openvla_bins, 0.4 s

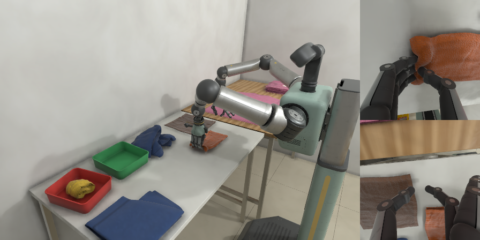R 275 -43 1758, 2 92 40, 80 22 -55, 21, tips 0 -20 145, 23 101 131, 0 19 147, -23 101 131. L 118 145 1451, 9 86 51, 59 -45 66, 1, tips 0 4 142, 23 -14 147, 0 -14 149, -23 -15 146. Base. Camera 764, 0 -91 -41

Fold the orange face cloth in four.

128 128 128 128 128 128 44 128 128 128 128 128 128 128 128 128 128 128 128 100 146 89 129 126 127 0 128 128 128 128 128 128 128 128 128 128 128 128 128 128 128
